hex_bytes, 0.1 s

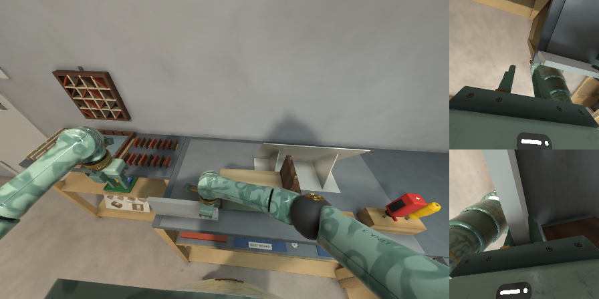R -73 654 283, -14 99 1, 10 0 99, 18. L -373 497 311, 0 100 1, 100 0 -8, 36. Base. Head 5 46. Camera 734, 0 72 70, 100 0 0

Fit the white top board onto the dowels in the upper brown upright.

8098007C1800800800FF4800800800800800800AC6800800800800800
